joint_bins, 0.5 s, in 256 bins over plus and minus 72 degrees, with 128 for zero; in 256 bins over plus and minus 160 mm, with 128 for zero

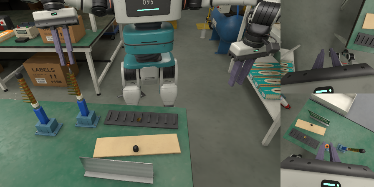R joints 136 68 -116 116 -81 79 35, 469 -300 312, 39 8 -92, 20 -98 0, 18. L joints 96 58 -93 95 -82 96 -131, 457 324 177, -10 -3 -99, 21 -98 0, 26. Torso joints 363. Base. Camera 1028 -31 590, -79 -3 -62, 1 100 -6

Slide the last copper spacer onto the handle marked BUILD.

128 129 128 128 128 128 127 33 128 128 128 128 128 128 128 52 128 128 128 128
